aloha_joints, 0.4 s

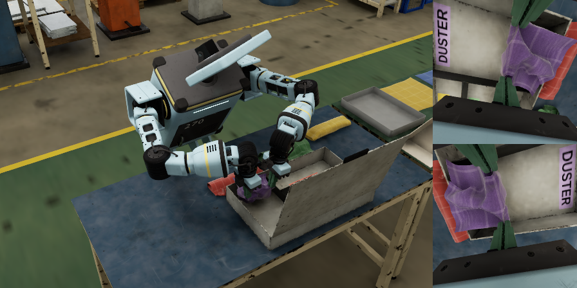R joints 120 22 -81 84 93 -95 -27, 552 -75 100, -7 10 -99, 100 -1 -7, 2. L joints 133 15 -101 79 107 -82 -30, 553 38 99, -7 -8 -99, -100 3 6, 2. Torso joints 340. Base. Camera 1538 -817 1272, -68 42 -61, 53 85 -1
[2.315, 0.267, -1.755, 1.383, 1.874, -1.440, -0.519, 0.02, 2.091, 0.384, -1.418, 1.468, 1.630, -1.654, -0.463, 0.02, 0.340, 0.000, 0.000, 0.000]

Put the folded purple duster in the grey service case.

[2.244, 0.210, -1.764, 1.227, 1.869, -1.453, -0.614, 0.00, 2.058, 0.331, -1.453, 1.316, 1.627, -1.634, -0.564, 0.05, 0.341, 0.000, 0.000, 0.000]
